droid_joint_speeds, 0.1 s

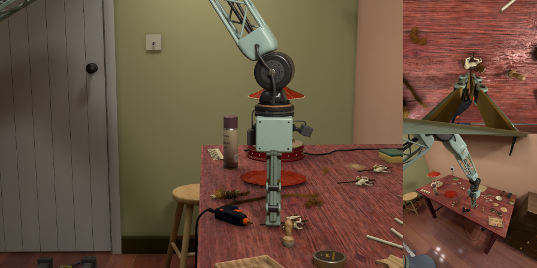R joints 14 58 89 0 33 -7, 875 -204 25, 0 0 -100, -12 -99 0, 1. Torso joints 158. Camera 720 -1538 457, -1 98 -17, 100 1 -1

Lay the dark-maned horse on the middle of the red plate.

[-0.01, -0.08, 0.02, 0.00, 0.05, 0.01, 1.00, 0.000]
